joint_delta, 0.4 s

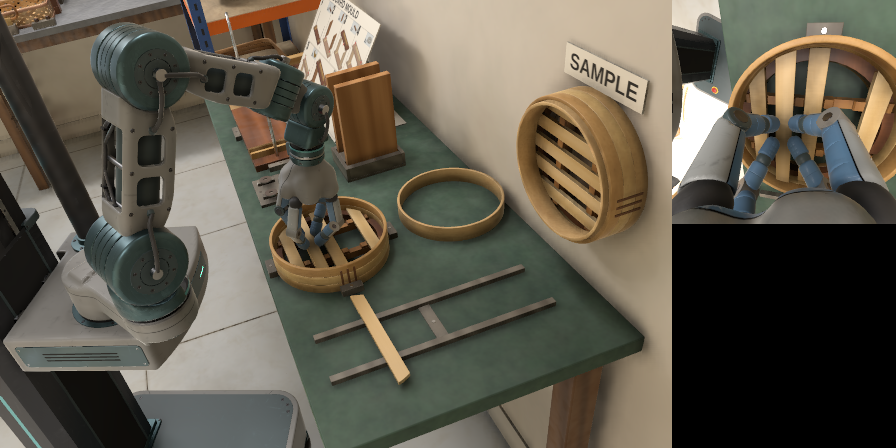R joints 35 -83 15 115 -6 58 72, 383 147 56, -14 -7 -99, 94 -33 -11, 21, tips 0 -21 156, 21 0 156, 0 20 157, -22 0 157. Torso joints 473. Base. Camera 624 -701 720, -17 79 -59, 98 11 -15

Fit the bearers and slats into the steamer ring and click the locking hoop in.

R509478493526521456494485t500512494i480500490m500481489r520500489 B500500500
